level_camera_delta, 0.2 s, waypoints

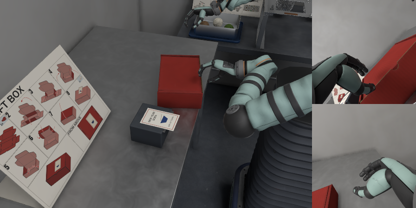R 143 596 1184, -56 57 -60, -73 1 69, 26, tips 13 20 105, 18 59 105, 3 59 105. L 177 648 875, -62 77 15, 75 63 -18, 30, tips 13 -18 105, 18 -61 106, 4 -61 105. Base. Camera 1556, -1 67 75, 100 1 0

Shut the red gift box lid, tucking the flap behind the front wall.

R500500500500500500501t501499499i500500500m500500500 L494519483499500502500t500500500i500500500m500500500 B500500500
